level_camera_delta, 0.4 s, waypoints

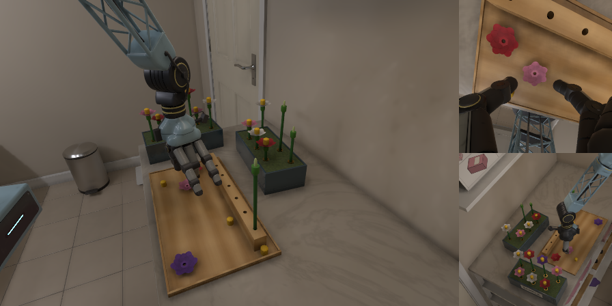R -152 408 597, 1 100 -1, 63 -1 -78, 60, tips 0 -43 176, 30 124 157, 0 41 178, -30 124 157. Camera 479, -3 51 86, 100 5 0

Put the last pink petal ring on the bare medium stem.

R500535500500500500501t500500500i500500500m500500500r500499501
